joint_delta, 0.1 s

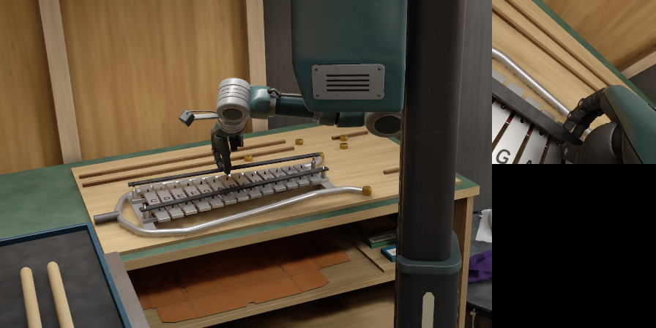R joints -23 31 9 121 -6 -89 70, 333 -407 73, -4 -7 -100, 43 -90 4, 11, tips 15 34 125, 24 60 125, 6 60 125, -10 43 56, -22 42 51. Torso joints 830. Base. Camera -10 1125 692, 18 -91 -37, -98 -17 -5

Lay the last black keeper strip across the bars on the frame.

R497498498496496506502489t501515496i499494498m500493497r500500500l501500501 B500500500
